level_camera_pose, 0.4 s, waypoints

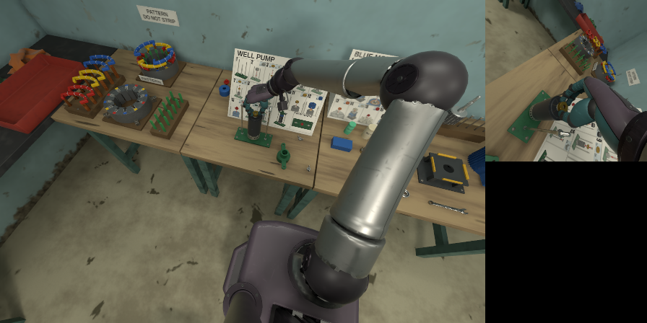R 52 602 554, 3 99 13, -99 1 15, 16, tips 14 31 124, 24 62 125, 6 62 125, -10 41 57, -22 41 52. Base. Head 17 61. Camera 776, 0 88 48, 100 0 0
R513651388503599513401501515016t500500500i500500500m500500500r500500500l500500500 B500500500 E500500

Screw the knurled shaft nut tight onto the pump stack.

R513651388512599508442500581001t503517495i498491497m500493497l500501499
